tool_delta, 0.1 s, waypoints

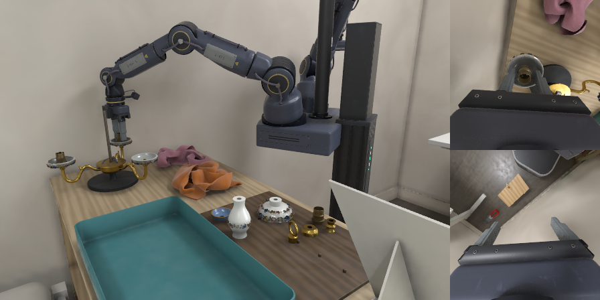R 534 84 1639, 0 100 0, -100 0 4, 110. L -408 301 1192, 1 100 0, 70 0 -72, 41. Base. Camera 430, -1 29 96, 100 2 0

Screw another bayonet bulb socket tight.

R500500500500500500500 L499499500500500501460 B500500500
